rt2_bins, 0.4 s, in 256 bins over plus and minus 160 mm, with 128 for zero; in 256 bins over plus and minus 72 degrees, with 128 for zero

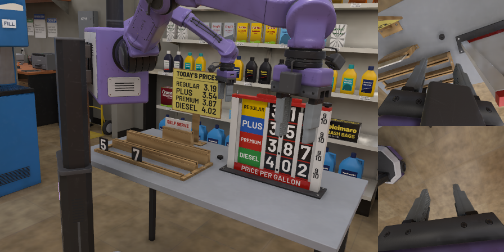R 231 -777 391, 0 0 -100, 30 -95 0, 47. L 549 57 296, -1 0 -100, 3 -100 -1, 55. Base. Camera -195 -1252 558, 39 88 -26, 92 -39 4

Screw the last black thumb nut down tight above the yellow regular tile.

0 128 128 128 128 128 128 127 128 128 50 128 128 129 106 128 128 128
